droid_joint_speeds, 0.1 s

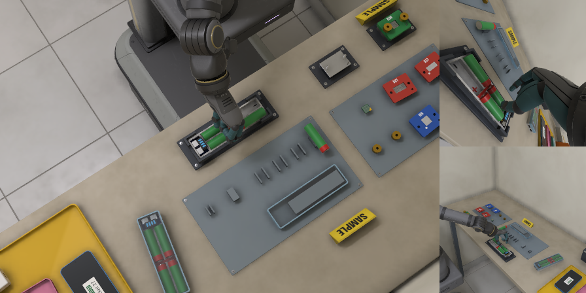R joints 52 -15 15 123 34 33 -66, 405 -189 53, 9 -27 -96, 100 5 8, 16, tips 13 20 104, 13 60 105, 5 36 62. Torso joints 335. Base. Camera 704 -403 1230, -23 16 -96, 56 83 0

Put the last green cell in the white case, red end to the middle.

[-0.35, 0.21, -0.20, -0.24, 0.34, 0.47, -0.99, 0.80, 0.000, 0.000, 0.000, 0.000, 0.000, 0.000, 0.000, 0.000, 0.000, 0.000, 0.000, 0.000, 0.00]
